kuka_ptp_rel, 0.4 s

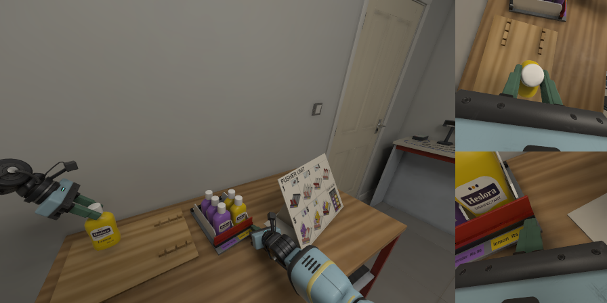R joints 77 0 -74 40 -143 13 23, 718 50 826, 72 51 -46, 57 -82 -2, 0. L joints 59 96 -42 94 -54 61 -55, 452 518 1047, 44 -46 -77, -73 -69 0, 31. Torso joints 458. Base. Head 15 22. Camera 170 24 1411, 89 24 -38, 26 -97 0

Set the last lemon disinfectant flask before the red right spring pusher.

R: PTP_REL {A1 0.02, A2 -0.06, A3 -0.13, A4 -0.17, A5 0.20, A6 -0.11, A7 -0.08}
L: PTP_REL {A1 0.98, A2 -1.78, A3 3.10, A4 16.90, A5 -11.49, A6 -5.35, A7 21.48}
L: GRIP(0.0)
